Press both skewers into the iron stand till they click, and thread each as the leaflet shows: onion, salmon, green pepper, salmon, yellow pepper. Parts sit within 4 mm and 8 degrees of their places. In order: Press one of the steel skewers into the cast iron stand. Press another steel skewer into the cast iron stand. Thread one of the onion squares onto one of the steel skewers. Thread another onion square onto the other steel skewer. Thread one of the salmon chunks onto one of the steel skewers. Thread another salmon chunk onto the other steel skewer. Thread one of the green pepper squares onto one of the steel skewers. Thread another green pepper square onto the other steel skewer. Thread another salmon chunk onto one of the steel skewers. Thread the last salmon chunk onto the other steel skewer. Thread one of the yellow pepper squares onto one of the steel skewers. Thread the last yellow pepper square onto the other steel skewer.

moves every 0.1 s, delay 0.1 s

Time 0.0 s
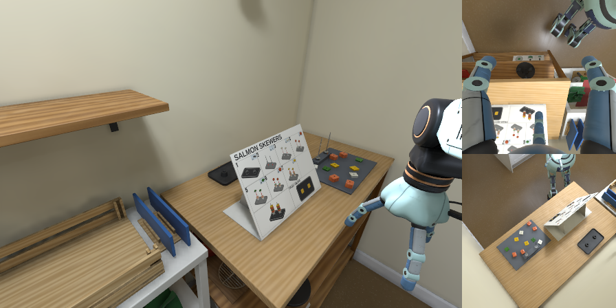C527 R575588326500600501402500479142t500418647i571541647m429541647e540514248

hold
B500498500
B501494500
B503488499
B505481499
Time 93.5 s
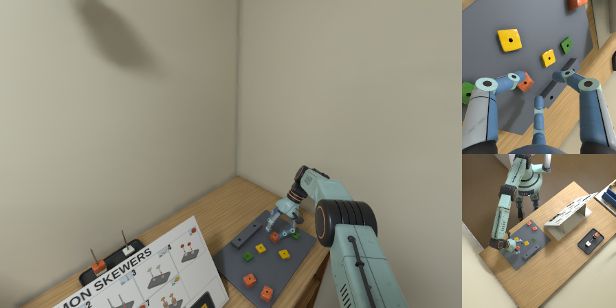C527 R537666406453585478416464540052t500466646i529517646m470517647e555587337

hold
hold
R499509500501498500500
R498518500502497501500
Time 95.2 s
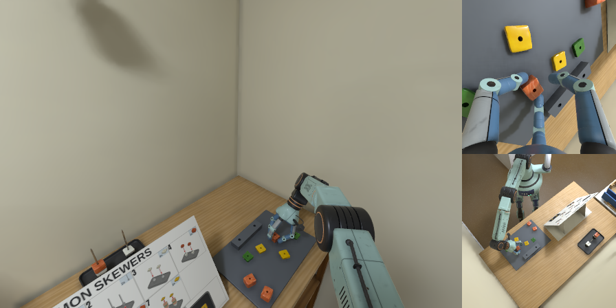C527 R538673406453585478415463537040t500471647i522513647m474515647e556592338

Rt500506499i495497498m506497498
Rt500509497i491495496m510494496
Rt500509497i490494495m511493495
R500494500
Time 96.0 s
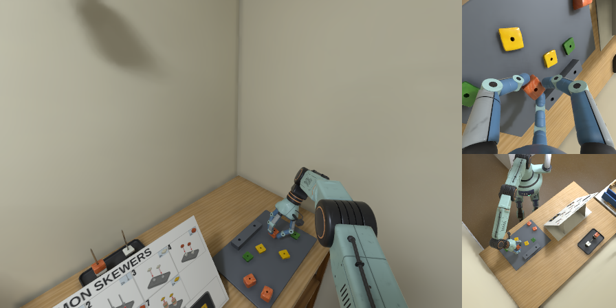C527 R535665406453586479415463539027t500474646i512507642m480515645e555587337

R456484508500511496500m505490497
R450490508500513496500
R449492509500514497500
R448491509500514497500
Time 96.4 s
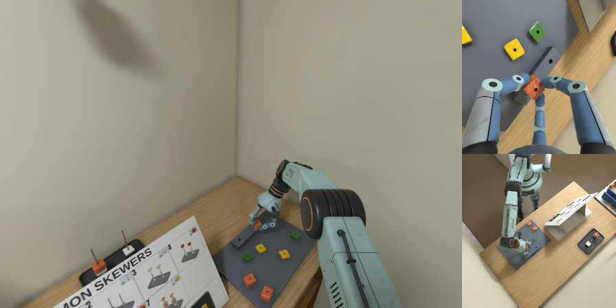C527 R516659410455588487422468553027t500474646i512507643m480514646e545578336

R449491509501514497500m506489497
R449491509501514497500
R449491509501514498500
R449491509501514498500
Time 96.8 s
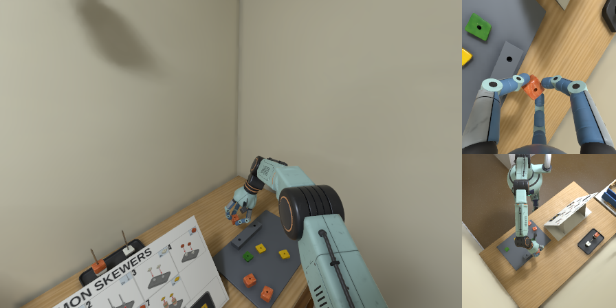C527 R493655414458590497433471568027t500474646i511507643m479513646e533574334

R447490507501514498500
R448489504501514499500
R449489500502515500500
R449488495502515500500
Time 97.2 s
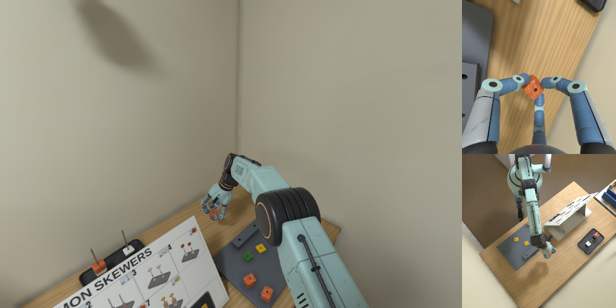C527 R471651417460591507449472581027t500474646i511507643m478513646e521575332

R450486490502515500500
R451485486502515500500
R451484482502515500500
R454485480502514501500
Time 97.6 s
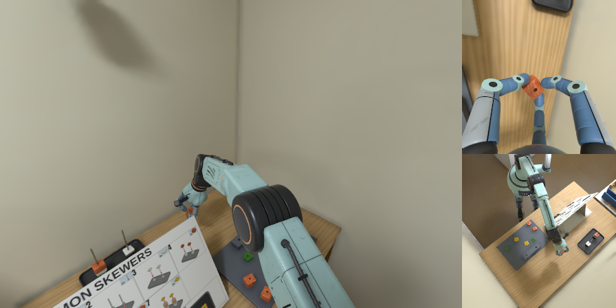C527 R449645412463591518468469590027t500474646i511507643m478513646e510570325

R454484478502514502500
R455484478501514502500
R455484478502514502500
R453485478502514502500
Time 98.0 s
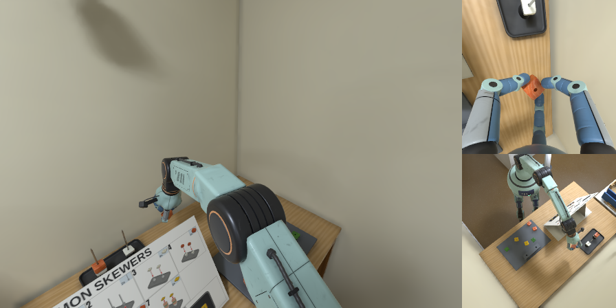C527 R429638403466590528489467594027t500474646i511507643m478513646e500563317

R452486477502514503500
R452491478502514504500
R452498478503514504500
R458503480503512503500
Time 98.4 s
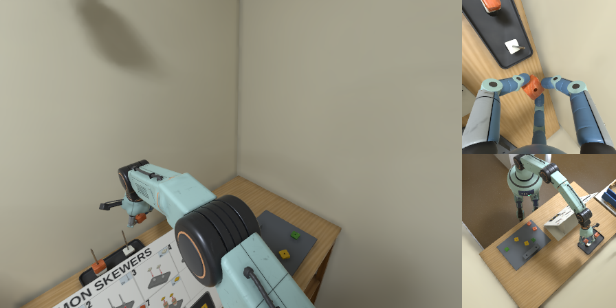C527 R408633393468587537510464593027t500474646i511507643m478513646e489564309

R466504484502510503500
R479503490501506502500
R492502496
R499500500
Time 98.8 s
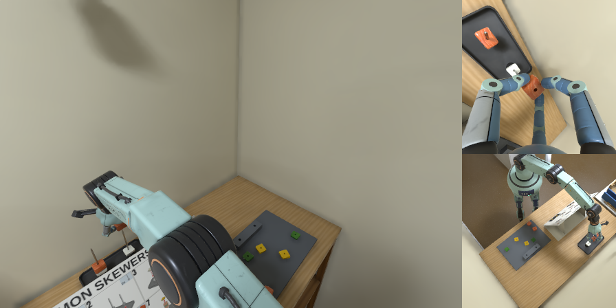C527 R396634387471585543523462590027t500474646i511507643m478513646e480571304

hold
Rm506489496
R501503500
R502508498500501500500
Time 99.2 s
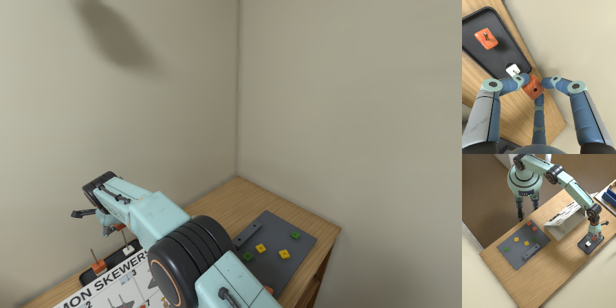C527 R396634388470585543522462590027t500474646i511506643m478513646e480571304

R502513498
R500516499
R500524500
R500535500
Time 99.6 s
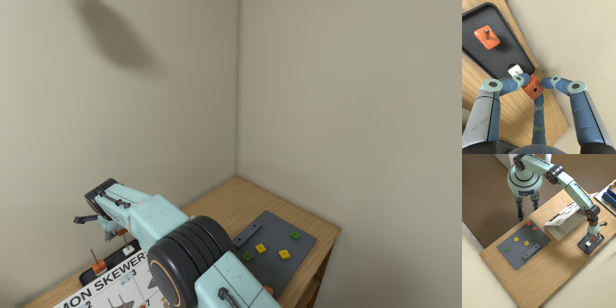C527 R396641387471585543523462590027t500474646i511506643m478513646e480571304

R500541500
R500539500
R500533500
R500522500
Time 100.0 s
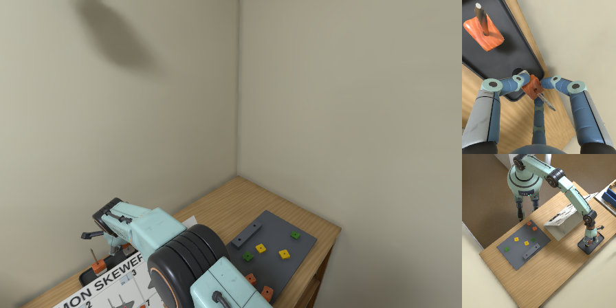C527 R396658387471585543523463590027t500474646i511506643m478513646e478578306

R500511500
hold
hold
hold
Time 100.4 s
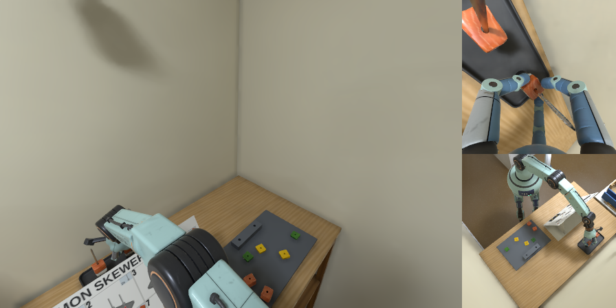C527 R396662387471585543523462590027t500474646i511506642m478513646e477581307

R500500500t500506498m505493497
Rt500502499m502498499
Rt500499500i501501500m499501500
Rt500497500i503502500m497501500
Rt500495500i507504501m495502500
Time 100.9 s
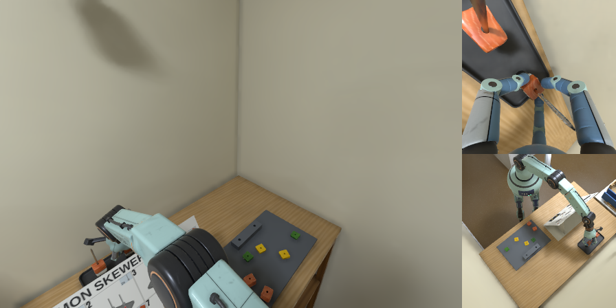C527 R396662387471585543523462590028t500473646i511506642m477514647e477581307

Rt500492500i513507503m494502500
Rt500495500i513507503m496502500
Rt500499500i510506503m499501500
R500497500i506503502
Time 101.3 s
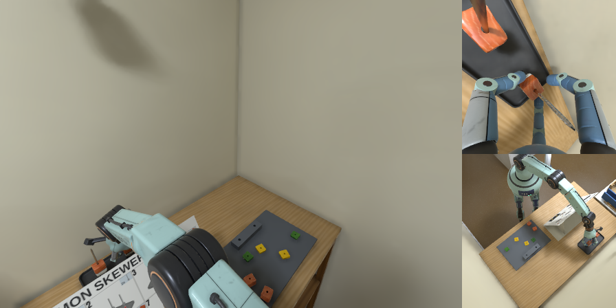C527 R396662387471585543523462590046t500466646i522513645m471516647e477581307

R500486500i503502501
R500472500i502501500
R500458500
R502450501499500501500
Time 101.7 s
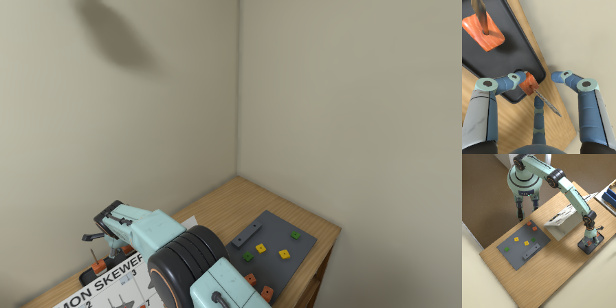C527 R396656387471585543523462590049t500467646i527516646m471517647e478577306

R508450503
R518456507499501501500
R533474514
R545492519498500501500
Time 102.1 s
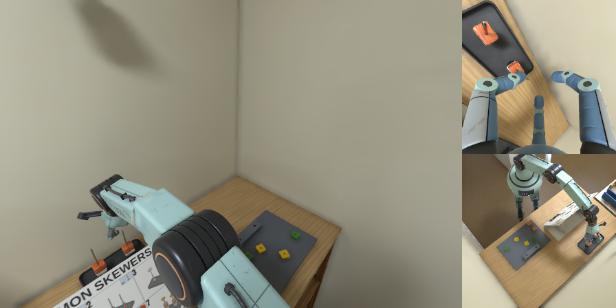C527 R400635389470585543524463590050t500467646i528516646m471517647e483566305

R551500521
R550502521
R550504520499501500500
R551504521
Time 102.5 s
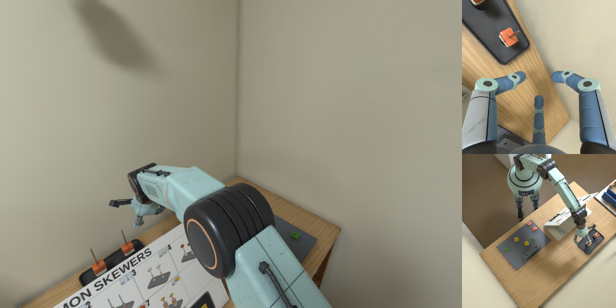C527 R421633397469585542525465590050t500467646i528516646m471517647e495556308

R551504521499501501500
R550504520
R550504521499500500500
R551505521498500500500
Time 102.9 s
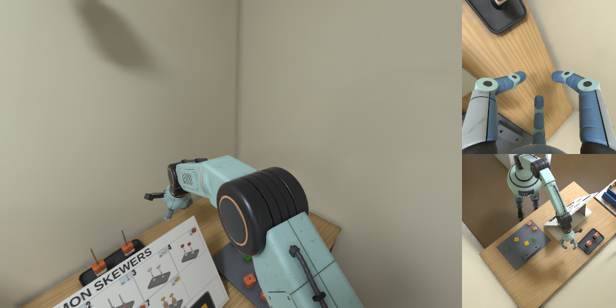C527 R443635406468585541526466590050t500467646i528516646m471517647e506551311

R550504521
R550504521499501501500
R550504520
R551505520499500500500
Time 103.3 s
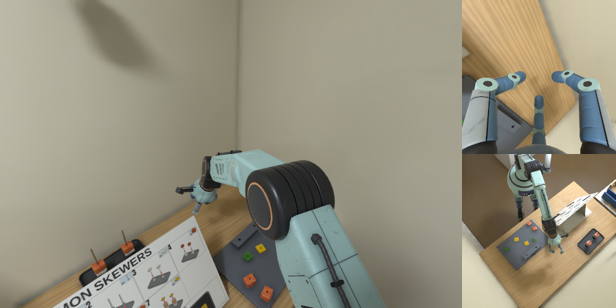C527 R465637415467586539527468591050t500467646i528516646m471517647e516551316

R551506518499500500500
R552508515499501501500
R553510510
R552513505499500501500
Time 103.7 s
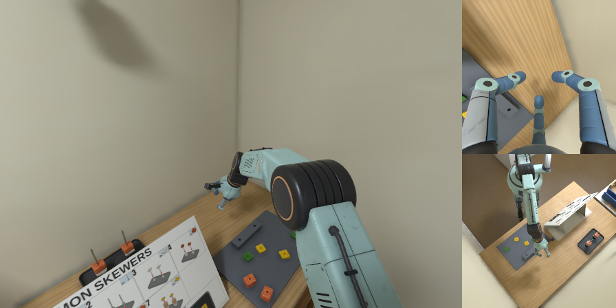C527 R488640423467586538527470591050t500467646i528516646m471517647e527553321

R552515500
R550517496499501500500
R550519492499501500500
R550520489
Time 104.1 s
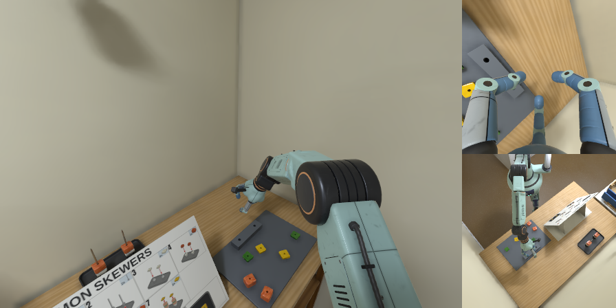C527 R510646424466586537528471592050t500467646i528516646m471517647e537553323

R550520489499500501500
R548520489
R549521489499501500500
R549521489498501500500
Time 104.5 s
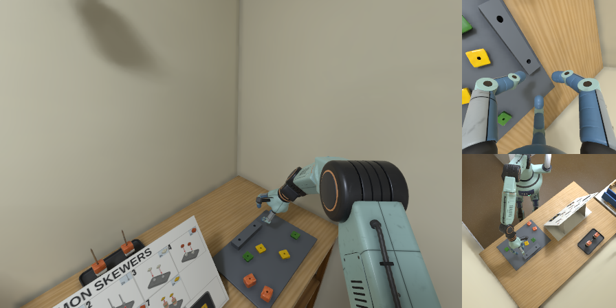C527 R532655419465586537528473592050t500467646i528516646m471517647e548554324

R549520489
R547519489499500501500
R539516491
R526512494
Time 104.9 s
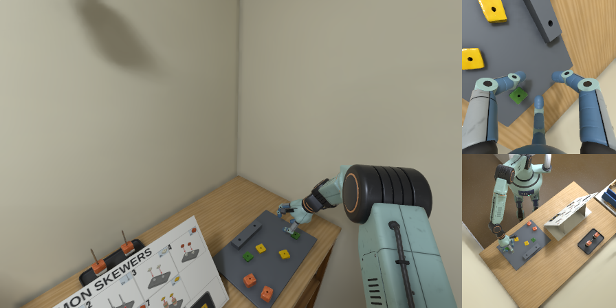C527 R553664414464586535529475592050t500467646i528516646m471517647e560557325

R513506497
hold
hold
hold
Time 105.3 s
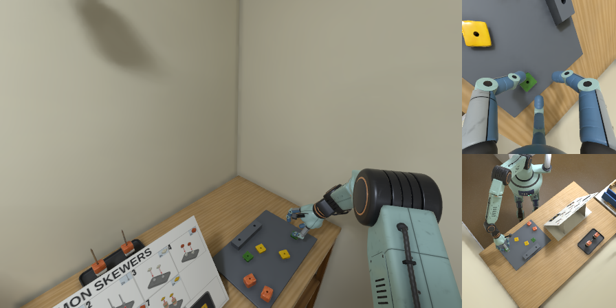C527 R561667413464587535529475592050t500467646i528516646m471517647e564559325

R499502500499497500500
R499506500499494500500
R499513501500494500500
R499517501500495500500
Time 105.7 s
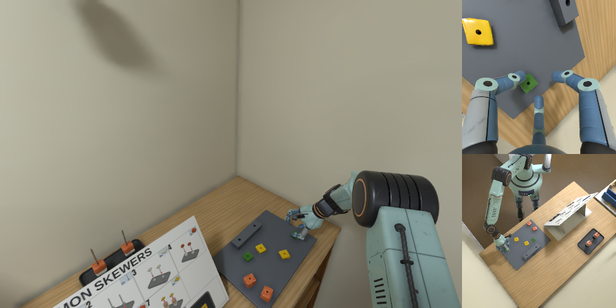C527 R560669413462587532524476594050t500467646i528516646m471517647e564561326

R500516500
R500512500
R500506500
hold
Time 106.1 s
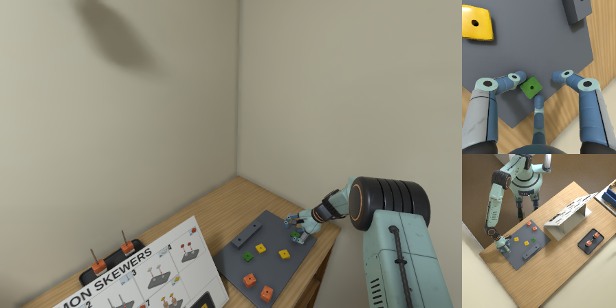C527 R560674413461587531521476595049t500467646i528516646m472517646e565566328

hold
Rt500499501m499499500
Rt500504501i495497500m504496500
Rt500510500i490494500m509494500
Rt500502499i496498499m504497499
Rt500505498i493496497m508495497
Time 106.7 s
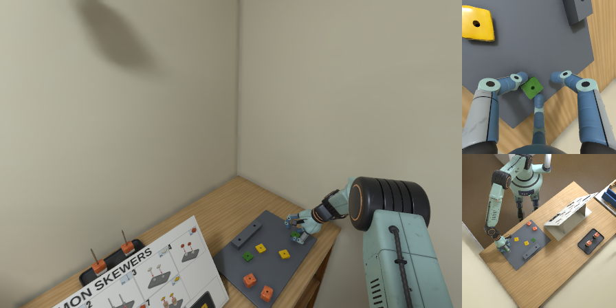C527 R560675413461587531521476595040t500472646i524514646m476514647e565566329

R500499501i495497498
R500488500m505496498
R498476500t500505499m504495499
R486471501t500503500i501501501m501496500
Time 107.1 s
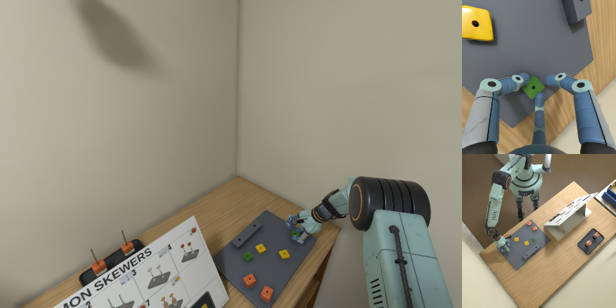C527 R560673413461587531521476595031t500474645i518510644m480514645e565565328

R471472501500500500500i502501501m500496500
R458477502
R451483502m502496499
R448484503
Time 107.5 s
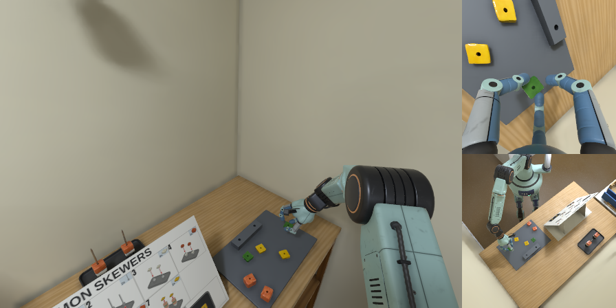C527 R549661413462587531521475595033t500474646i518511645m478513646e558557325

R447484503
R447485502
R448485502500501500500
R448484503
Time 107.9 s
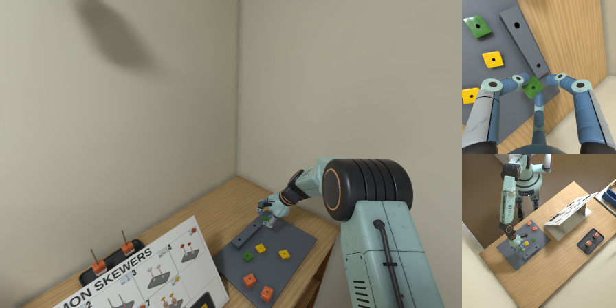C527 R526654414462587531521475595033t500474646i519511645m478513646e546552323

R446484503
R447484503
R448484503
R448485502
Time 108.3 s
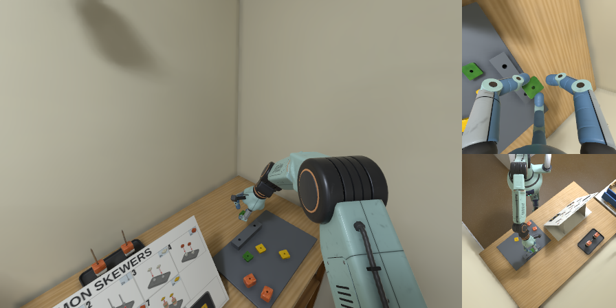C527 R503647416462587532522475594033t500474646i519511645m478513646e535550321

R447485501
R447486500
R448487497
R448489492
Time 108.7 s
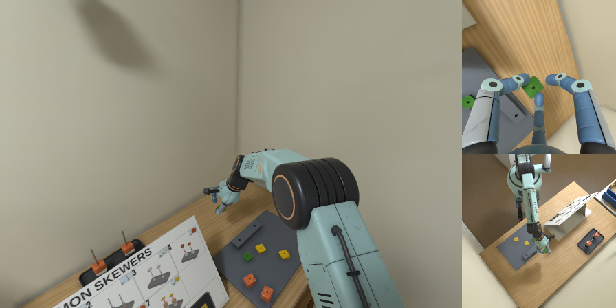C527 R479641416462587532522475594033t500474646i519511645m478513646e524552320

R448490487501501501500
R448492482
R450494478
R451496475500500500500
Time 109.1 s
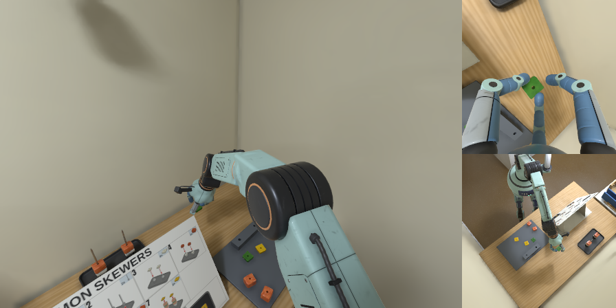C527 R456636411462587533523475594033t500474646i519511645m478513646e514552316

R452496474
R452496473
R452496473
R453497474
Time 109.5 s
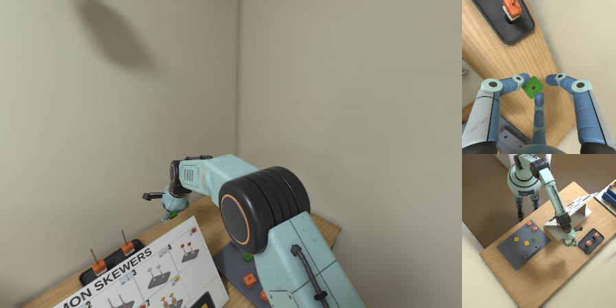C527 R435635399462587533523475594033t500474646i519511645m478513646e504552311

R452498474500501500500
R452499474
R452500474
R452502473
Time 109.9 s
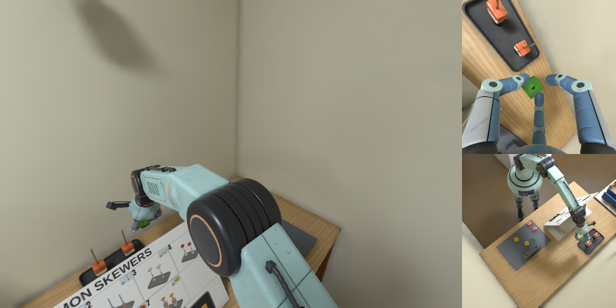C527 R414634388463587533524475594033t500474646i519511645m478513646e493555306

R453503473
R452504473
R454504475
R462503480
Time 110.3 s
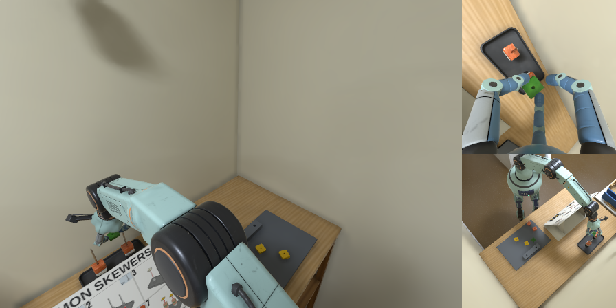C527 R393635376463587533524475594033t500474646i519511645m478513646e482563301

R472502485
R485501492
R495500497
hold
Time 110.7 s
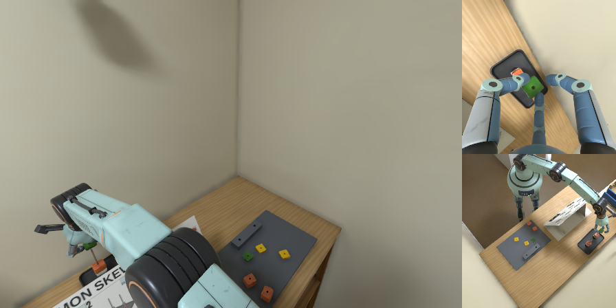C527 R380636369463587533524475594033t500474646i519511645m478513646e474572298

hold
R500504500500501500500
R500509499
R500513498
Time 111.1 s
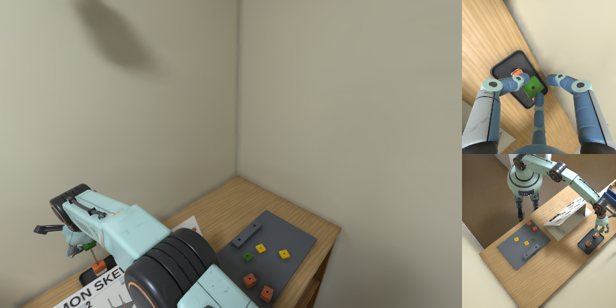C527 R380636369463587533525475594033t500474646i519511645m478513646e474572298

R501515499
R501522500
R500529500
R500532500
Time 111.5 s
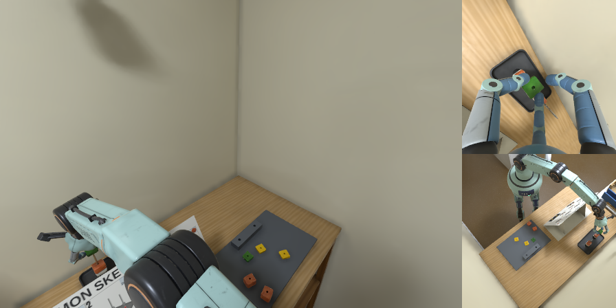C527 R380643368463587533525475593033t500474646i519511645m478513646e474573299

R500529500
R500520500
R500512500
R500505500
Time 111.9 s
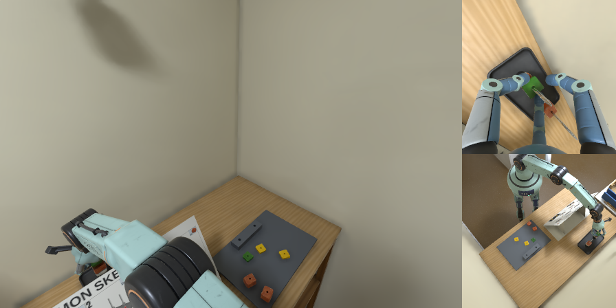C527 R380656368463587533525475593033t500474646i519511645m478513646e472578299

R500502500
hold
hold
Rt500502499m501497499
Rt500501500m500499500
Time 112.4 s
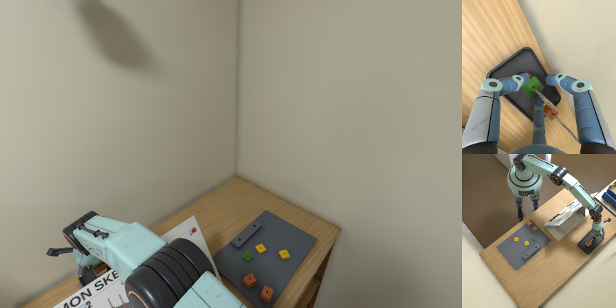C527 R380657368463587533525475593033t500474646i519511645m478513646e472579300

Rt500499500i501501500m499501500
Rt500497500i503502500m497502500
Rt500495500i505503500m496502500
Rt500494500i507504501m495502500
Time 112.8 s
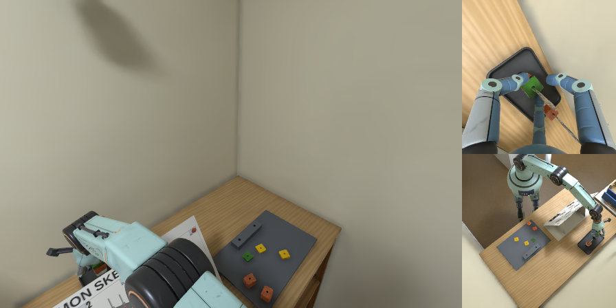C527 R380657368463587533525475593036t500472646i520511645m476514647e472579300

Rt500497500i506504501
Ri505503501
R500498500
R500487500
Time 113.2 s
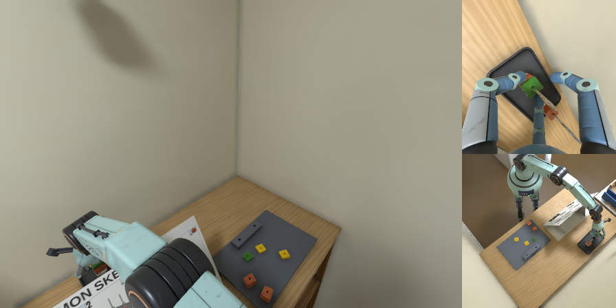C527 R380657368463587533525475593048t500467646i526516646m472516647e472579300

R500473500
R501458500
R504452502500501500500
R516458509
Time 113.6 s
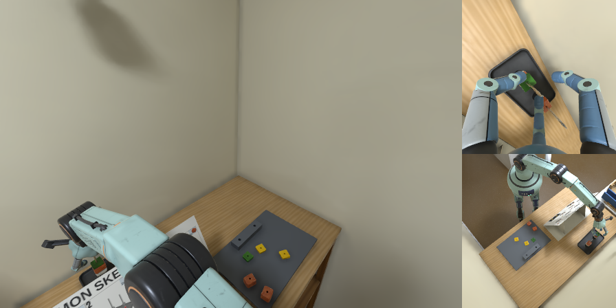C527 R380646368463587533525475593049t500468646i528516646m471516647e473574299

R531471518
R543485524499501500500
R547494526
R548499526
